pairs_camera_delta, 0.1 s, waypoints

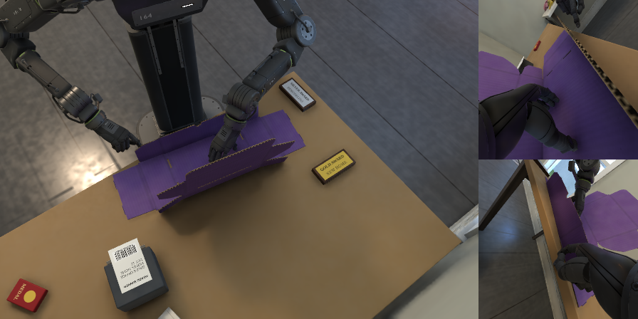R -350 -31 1179, 4 68 74, 95 19 -23, 0, tips 27 66 79, 24 92 102, 5 33 54, -9 32 49, -19 32 46. L -44 -12 1166, 13 60 79, 73 -59 33, 70, tips 12 1 105, 17 -81 104, 3 -81 105, -11 -81 102, -23 -82 89. Base. Camera 1038, 1 -47 -88

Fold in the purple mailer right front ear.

R: position x=+10 y=+35 z=-19 rotation rx=+2.6 ry=-0.9 rz=-3.5 thumb thumb_x=+0 thumb_y=+0 thumb_z=+0 index index_x=-1 index_y=+0 index_z=+0 middle middle_x=+0 middle_y=+0 middle_z=+0 ring ring_x=+0 ring_y=+0 ring_z=+0 little little_x=+0 little_y=+0 little_z=+0 | L: position x=+2 y=+5 z=+8 rotation rx=+0.4 ry=+0.1 rz=+0.0 grip=-1 thumb thumb_x=+3 thumb_y=+0 thumb_z=+0 index index_x=+2 index_y=-1 index_z=+1 middle middle_x=+0 middle_y=+0 middle_z=+0 ring ring_x=+0 ring_y=+0 ring_z=+0 little little_x=+0 little_y=+0 little_z=+0 | base forward=+0 left=+0 turn_left=+0.0
